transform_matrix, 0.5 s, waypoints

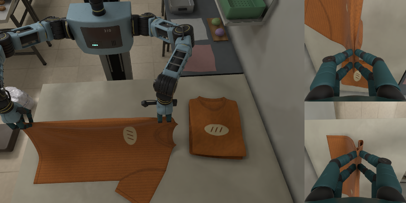R 576 -314 242, 6 0 -100, -100 0 -6, 0, tips 18 -1 130, 19 16 130, -19 13 131, -19 -3 131. L 578 284 242, 6 0 -100, -100 0 -6, 1, tips 19 6 131, 19 -12 131, -19 -12 132, -19 5 132. Base. Camera 962 210 1023, -51 3 -86, 6 100 0
right matrix: 0.002 -0.998 0.058 0.576 -1.000 -0.002 0.003 -0.314 -0.003 -0.058 -0.998 0.242; gripper: 0.000; thumb: 0.018 -0.001 0.130; index: 0.019 0.016 0.130; middle: -0.019 0.013 0.131; ring: -0.019 -0.003 0.131
left matrix: 0.000 -0.998 0.062 0.578 -1.000 0.000 -0.002 0.284 0.002 -0.062 -0.998 0.242; gripper: 0.001; thumb: 0.019 0.006 0.131; index: 0.019 -0.012 0.131; middle: -0.019 -0.012 0.132; ring: -0.019 0.005 0.132
base: 0.000 0.000 0.000

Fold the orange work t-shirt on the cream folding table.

right matrix: 0.002 -0.997 0.072 0.602 -1.000 -0.002 0.000 -0.314 0.001 -0.072 -0.997 0.276; thumb: 0.018 0.026 0.110; index: 0.019 -0.026 0.101; middle: -0.019 -0.030 0.098; ring: -0.019 0.036 0.095
left matrix: 0.000 -0.997 0.074 0.604 -1.000 0.000 0.002 0.284 -0.002 -0.074 -0.997 0.276; gripper: 0.000; thumb: 0.019 -0.023 0.109; index: 0.019 0.033 0.096; middle: -0.019 0.032 0.096; ring: -0.019 -0.039 0.093
